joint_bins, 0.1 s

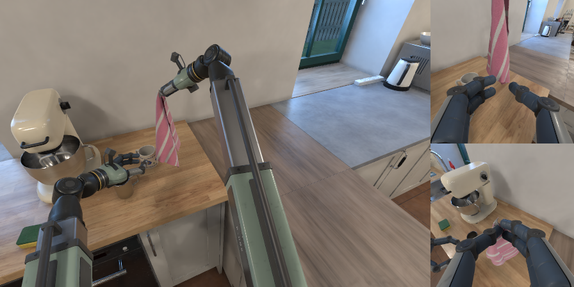R joints 12 115 208 41 -78 43, 759 -162 401, 63 53 -57, 64 -77 0, 0, tips 0 -7 146, 12 5 147, -12 6 148. L joints -1 94 40 62 -55 20, 651 -20 218, 58 -74 -34, -79 -62 0, 21, tips 0 20 146, 12 -18 146, -12 -18 146. Torso joints 673. Camera 39 -35 745, 71 -31 -63, -40 -92 0

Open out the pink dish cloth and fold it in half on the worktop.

128 128 127 128 128 128 0 128 128 128 128 128 128 128 128 128 128 128 128 128 128 128 42 128 128 128 128 128 128 128 128 128 128
